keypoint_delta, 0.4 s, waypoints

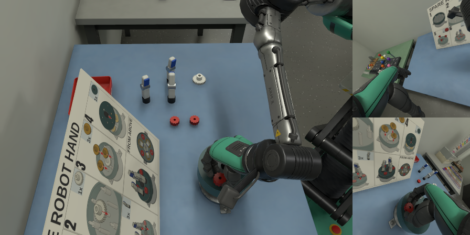R 103 578 302, 0 100 0, -58 0 82, 24, tips 15 27 124, 24 66 125, 7 64 125, -10 41 66, -21 39 60. L 342 445 75, 0 100 0, 75 0 66, 96, tips 15 12 123, 21 -106 124, 4 -106 125, -12 -107 122, -28 -104 102. Base. Camera 686, 2 78 62, 100 -2 0

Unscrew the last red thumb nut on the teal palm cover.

R500500499496501505505501500t500498500i500494500m500500501r500500499l500500499 L500500500 B500500500
